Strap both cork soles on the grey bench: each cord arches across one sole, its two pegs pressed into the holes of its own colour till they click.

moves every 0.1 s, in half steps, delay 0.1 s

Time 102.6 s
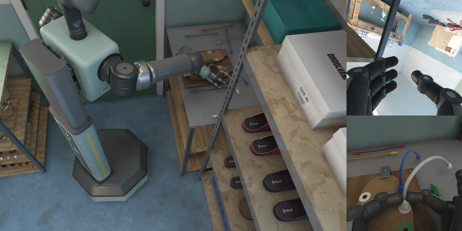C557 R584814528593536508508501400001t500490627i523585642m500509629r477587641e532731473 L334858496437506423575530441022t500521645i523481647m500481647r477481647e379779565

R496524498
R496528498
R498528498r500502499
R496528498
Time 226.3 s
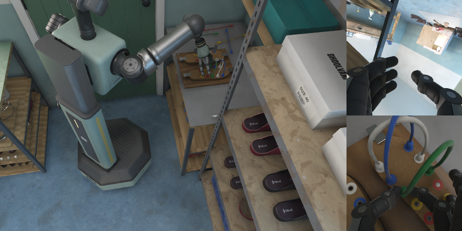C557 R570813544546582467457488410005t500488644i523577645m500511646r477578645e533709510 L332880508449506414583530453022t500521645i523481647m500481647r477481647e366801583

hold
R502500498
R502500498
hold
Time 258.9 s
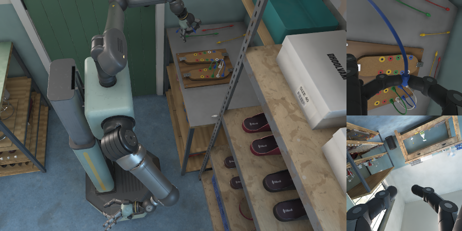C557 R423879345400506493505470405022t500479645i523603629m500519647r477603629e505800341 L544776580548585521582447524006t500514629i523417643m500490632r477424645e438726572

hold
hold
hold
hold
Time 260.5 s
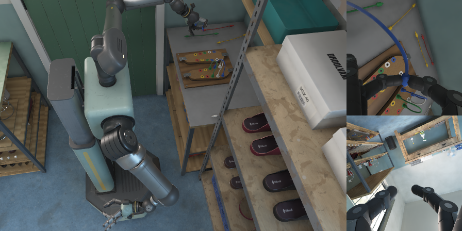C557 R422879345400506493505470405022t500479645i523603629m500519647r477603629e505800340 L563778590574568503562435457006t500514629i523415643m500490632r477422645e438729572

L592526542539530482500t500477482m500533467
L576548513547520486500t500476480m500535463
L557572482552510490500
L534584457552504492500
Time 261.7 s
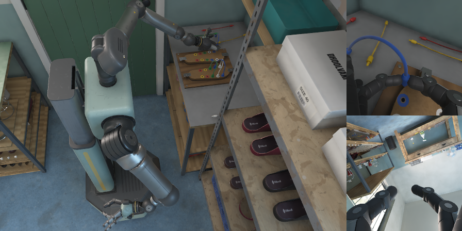C557 R422879345400506493505470405022t500479645i523603629m500519647r477603629e505800340 L585809585584546530541483411006t500514629i523413641m500490632r477424646e460734570

Lt500488492i500501500m500521485r500502501
L498496500i500499499r500498499
Li500498498r500496498
hold
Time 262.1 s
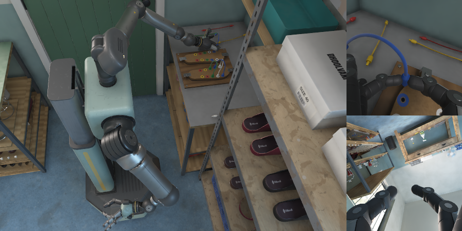C557 R422879345400506493505470405022t500479645i523603629m500519647r477603629e505800340 L585809585584546530542483411006t500514629i523417644m500490632r477427647e460734570

L498496500i500494496r500497499
hold
hold
L500498498
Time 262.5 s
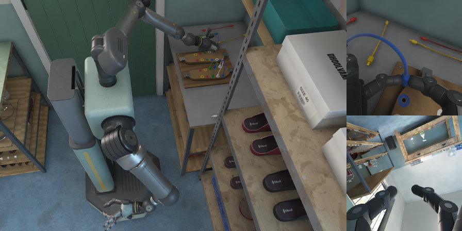C557 R422879345400506493505470405022t500479645i523603629m500519647r477603629e505800340 L585809585584546530542483411006t500514629i523417644m500490632r477424646e459734570

hold
hold
hold
L496498496504500498500
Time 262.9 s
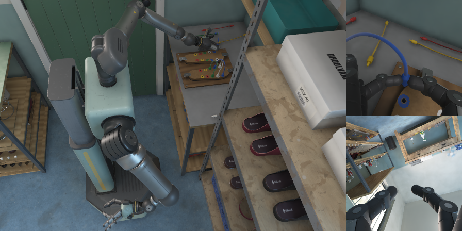C557 R422879345400506493505470405022t500479645i523603629m500519647r477603629e505800340 L585809585584546530542483411006t500514629i523416643m500490632r477423646e460734570

L492500494508500498500t500489492m500519486r500499500
L490502492510500498500t500489493
L490502490510500498500m500518487
L490502490512500499500
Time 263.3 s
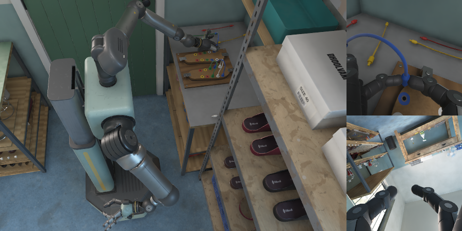C557 R422879345400506493505470405022t500479645i523603629m500519647r477603629e505800340 L584810584584543533541488410006t500514629i523416643m500490632r477422645e459735570

L492502492512500497500
L492502490512500497500
L490502490512500499500
L490502490510500498500
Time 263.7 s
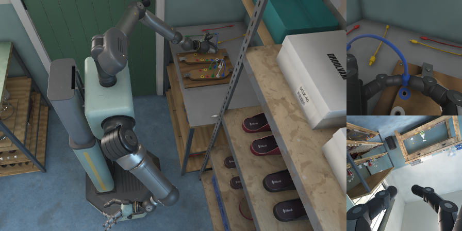C557 R422879345400506493505470405022t500479645i523603629m500519647r477603629e505800340 L582811583585539536541495409006t500514629i523416643m500490632r477422646e460736570

L492504492510500496500
L494506494
L498508496
L500508498502500500500
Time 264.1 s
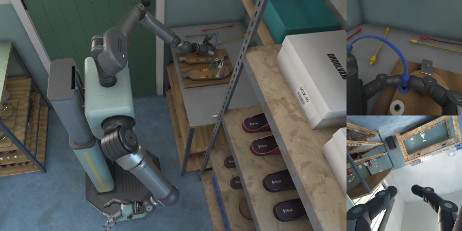C557 R422879345400506493505470405022t500479645i523603629m500519647r477603629e505800340 L581812582585535538541499409006t500514629i523416643m500490632r477422646e461737569

L498508498
L498508498
L498506500
L498510498m500519486
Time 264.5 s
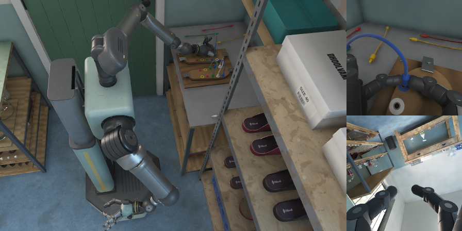C557 R422879345400506493505470405022t500479645i523603629m500519647r477603629e505800340 L581814582585535539541500409006t500514629i523416643m500490632r477422646e462738569

L498512498t500487491m500522483
L498512498t500485489m500525480
L498510498t500483488m500527477
Lt500481486m500530474
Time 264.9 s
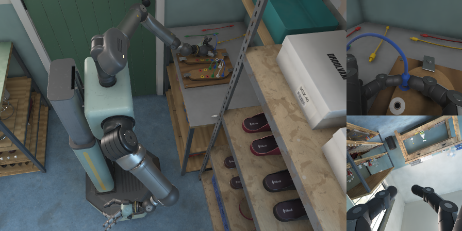C557 R422880344400506493505470405022t500479645i523603629m500519647r477603629e505800340 L581815582585535539541500409006t500514629i523416643m500490632r477422646e463738569

Lt500479484m500532470
hold
hold
hold
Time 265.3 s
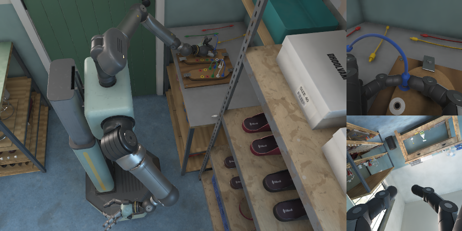C557 R422880344400506493505470405022t500479645i523603629m500519647r477603629e505800340 L581815582585535539541500409006t500514629i523416643m500490632r477422646e463738569

hold
hold
L496502496t500477481m500535465
L496498496t500481486i500496497m500530474
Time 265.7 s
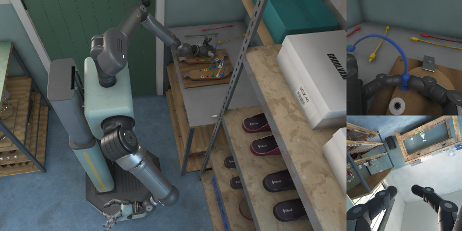C557 R422880344400506493505470405022t500479645i523603629m500519647r477603629e505800340 L581815582585535539541500409006t500514629i523416643m500490632r477422646e463738569

Lt500493496i500499499m500512493
Lt500501500i500499500m500501500
Lm500499500
Lt500502500
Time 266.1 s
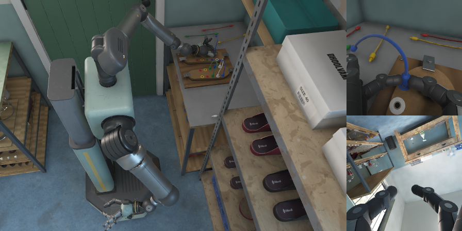C557 R422879345400506493505470405022t500479645i523603629m500519647r477603629e505800340 L581815582585535539541500409006t500514629i523419645m500490632r477422646e462738569

Li500499499m500499500
Lt500504500i500496498m500496499r500495498
Lt500505500i500491494m500492499r500489494
Lt500503500i500488492m500493499r500486492
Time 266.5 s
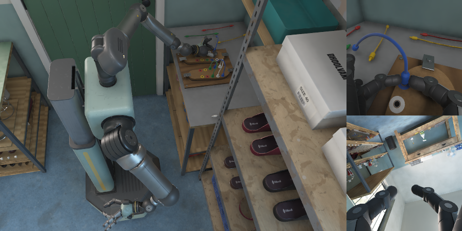C557 R422879345400506493505470405022t500479645i523603629m500519647r477603629e505800340 L581815581585535539541500409012t500517629i523415642m500487632r477420645e462738569

L498496500i500487490m500497500r500487492
L500494500i500491493r500488491
L504490502i500493494m500501500r500490492
L508486502t500499500i500495496r500492493
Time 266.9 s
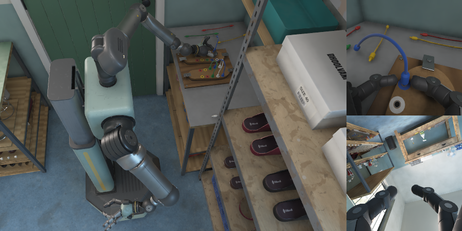C557 R422879345400506493505470405022t500479645i523603629m500519647r477603629e505800340 L581815582585535539541500409019t500519629i523402633m500483631r477405635e462738569

L506488502i500496497r500494495
hold
hold
Lt500499500m500502500
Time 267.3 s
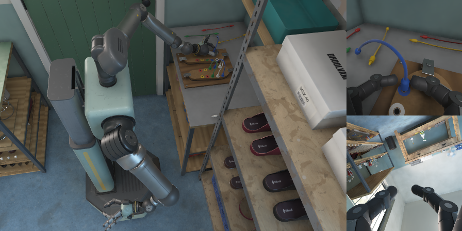C557 R422879345400506493505470405022t500479645i523603629m500519647r477603629e505800340 L582813582585535539541500409017t500518629i523398630m500483631r477398630e462738569

Lt500495500m500506500
hold
Lm500506500
Lt500502500m500506500
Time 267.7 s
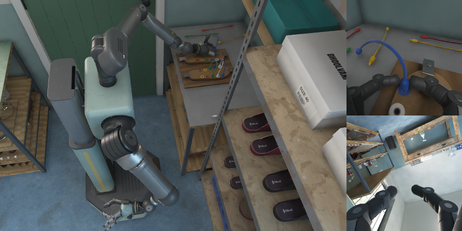C557 R422879345400506493505470405022t500479645i523603629m500519647r477603629e505800340 L582813582585535539541500409010t500515629i523399630m500487631r477398629e462738569

Lt500492494i500501500m500515490r500502502
Lt500483487i500503502m500527477r500506505
Lt500476480i500506505m500533465
Lt500477482i500506504m500532469r500506505
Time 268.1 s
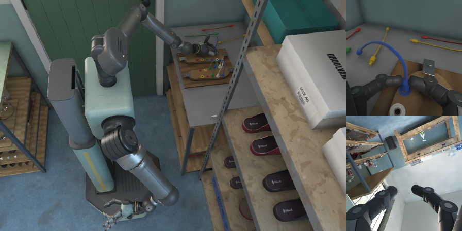C557 R422879345400506493505470405022t500479645i523603629m500519647r477603629e505800340 L582813582585535539541500409005t500514628i523403634m500491629r477401632e462738569

Lt500477483i500505503m500533469r500506505
Li500503502r500507505
Li500501500m500534469r500507505
Lt500477483m500535468r500507504
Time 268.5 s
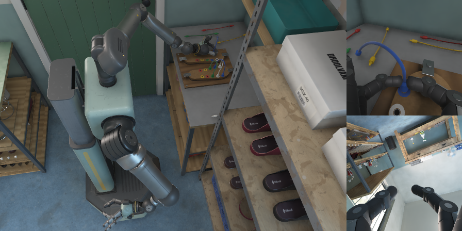C557 R422880345400506493505470405022t500479645i523603629m500519647r477603629e505800340 L582813582585535539541500409004t500512627i523413641m500490629r477408638e462738569

Li500498499r500507504
hold
Lt500477482m500535467r500506503
L496504496r500506503
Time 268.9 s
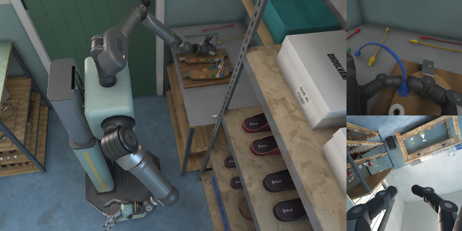C557 R422880345400506493505470405022t500479645i523603629m500519647r477603629e505800340 L582813582585535539541500409003t500511628i523413641m500490630r477415642e462738569

L494510494
L494516494r500504502
L494524494
L494530494
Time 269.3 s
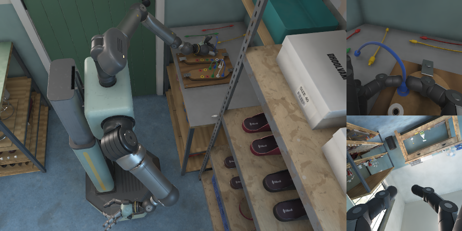C557 R422880344400507493505470405022t500479645i523603629m500519647r477603629e505800340 L582813582586534539542500409003t500511628i523412640m500490630r477421645e463738569

L492534494
hold
hold
hold
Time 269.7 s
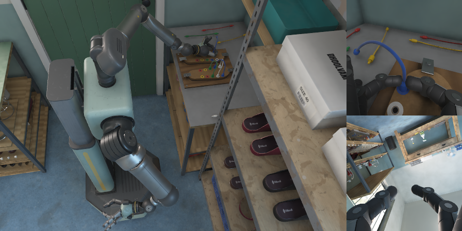C557 R422880344400507493505470405022t500479645i523603629m500519647r477603629e505800341 L582814582586534539542499409003t500511627i523412640m500490630r477421645e464739568

L494514496m500536467
L492502496t500484488i500496497m500529477r500494497
L494500496t500496497i500492494m500511493r500486492
L492496496498500502500t500501501i500487490m500501500r500483490
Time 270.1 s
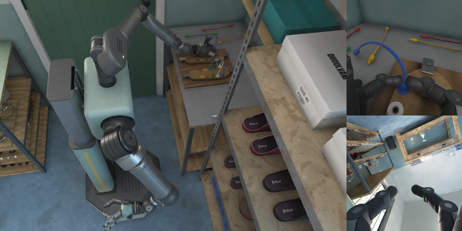C557 R422880345400506493505470405022t500479645i523603629m500519647r477603629e505800340 L582814582585535539541500409003t500511628i523411640m500490630r477419644e463738569

L486482491498500504500t500505501i500487490m500495500r500481487
L480466491496502510500t500509501m500491500
L476448493489502522500t500509500i500496496m500490499r500492493
L474438495483504533500t500505500i500497497m500494500r500497497
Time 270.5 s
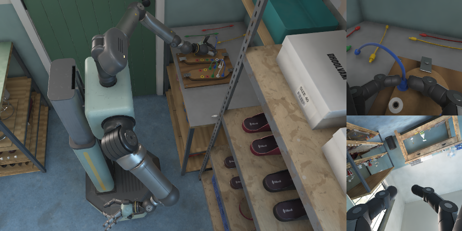C557 R422879345400506493505470405022t500479645i523603629m500519647r477603629e505800340 L579810581583541537541500409014t500517629i523400631m500485631r477399631e455734571

L476436497478506543500i500497497m500499500
L478440501476506549500i500497498r500497497
L484442505476504551500r500497497
L486442505474504551500i500497497r500497497e571436479
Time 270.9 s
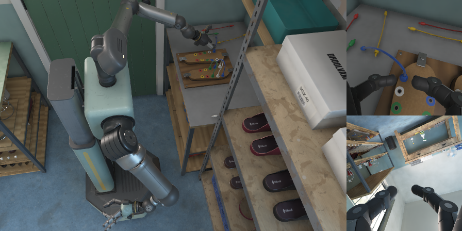C557 R422879345400506493505470405022t500479645i523603629m500519647r477603629e505800340 L575798580567570525537497407021t500520629i523400631m500482631r477400632e455726571

L490448504476506547500i500498498e581438471
L492454502478506539500r500497498
L494466500483504529500
L498476500489502520500r500496496
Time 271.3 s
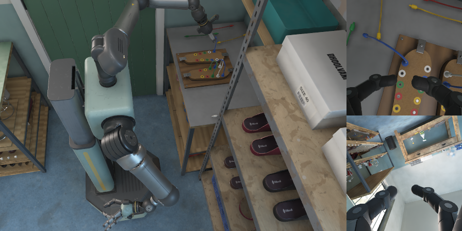C557 R422879345400506493505470405022t500479645i523603629m500519647r477603629e505800340 L572790581545589510535493406020t500520629i523398629m500482630r477401632e467717566

L498484498495502512500r500498498
L498490498498500506500
hold
hold
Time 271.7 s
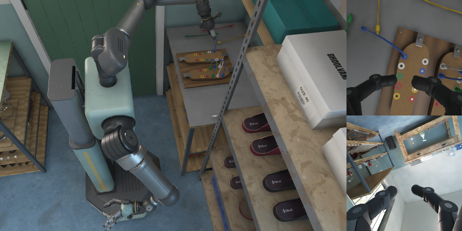C557 R422879345400506493505470405022t500479645i523603629m500519647r477603629e505800340 L572786582535593505535492407020t500520629i523398629m500482630r477397629e474713563

hold
hold
hold
L498500496
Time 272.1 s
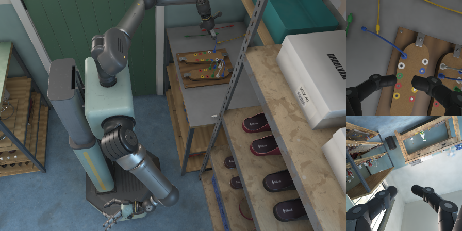C557 R422879345400506493505470405022t500479645i523603629m500519647r477603629e505800340 L572786582535594505535492407020t500520629i523398629m500482630r477397629e474713563

hold
hold
L500496494500498500500m500499500
L503492480496488504500t500501500
